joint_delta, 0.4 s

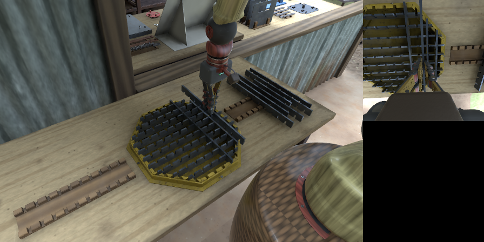R joints 6 30 16 115 -3 18 -8, 513 -53 116, 1 -2 -100, 9 -100 2, 5. Torso joints 382. Base. Camera 13 376 662, 61 -38 -69, -50 -86 3

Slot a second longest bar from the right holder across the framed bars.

R482516511495510478508495 B500500500
